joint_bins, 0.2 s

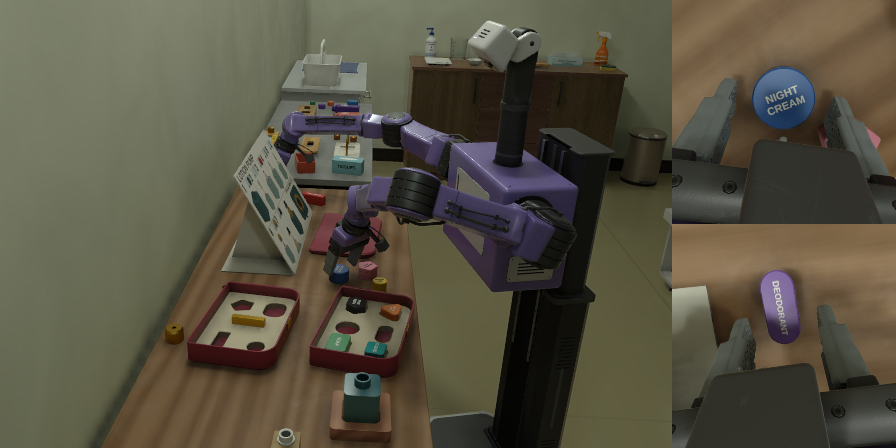R joints 106 77 64 51 -53 -73 2, 525 -715 850, 38 -7 -92, -18 -98 0, 52. L joints 112 1 67 101 -70 -57 57, 401 -145 827, 18 -29 -94, -85 -53 0, 74. Torso joints 644. Base. Camera 724 1369 1617, -18 -90 -40, -98 19 3

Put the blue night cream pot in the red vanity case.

128 128 128 128 128 128 128 142 126 126 126 125 126 130 128 201 128 128 128 128
